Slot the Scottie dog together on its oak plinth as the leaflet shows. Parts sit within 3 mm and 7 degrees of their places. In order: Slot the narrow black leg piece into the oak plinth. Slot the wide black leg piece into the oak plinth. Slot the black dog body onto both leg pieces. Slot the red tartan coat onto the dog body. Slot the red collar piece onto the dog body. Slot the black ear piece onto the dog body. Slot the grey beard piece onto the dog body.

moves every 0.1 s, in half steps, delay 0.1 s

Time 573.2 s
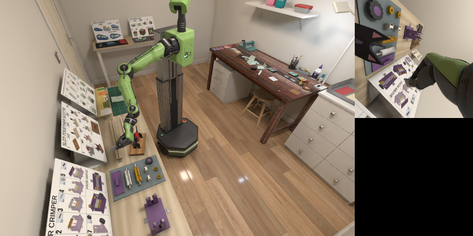C544 R418685389427539445564512424000t515539624i517551626m506545563r490543556e416630496

R532484519488528479500
R532486521488530479500
R534488524489528480500
R535490528490528478500
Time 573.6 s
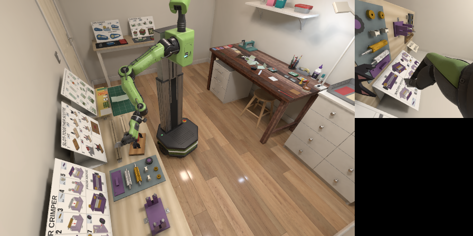C544 R425682394423548458544494411000t515539624i517551626m506545563r490543556e417634496

R534488531490528478500
R535490535491530480500
R537488540494532481500
R536490543496530482500
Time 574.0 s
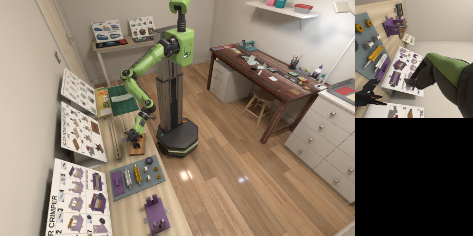C544 R432681401424558471523483404000t515539624i517551626m506545563r490543556e419639497

R527490535501524489500
R515492526505518496500
R505496515504510499500
hold
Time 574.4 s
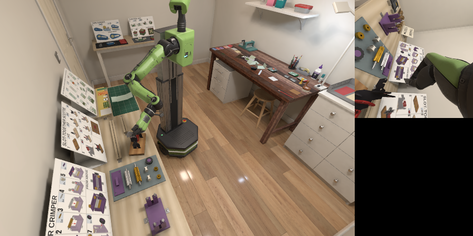C544 R437679408425564484506482402000t515539624i517551626m506545563r490543556e423646496

hold
hold
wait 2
R502504499
R500518500e502520499
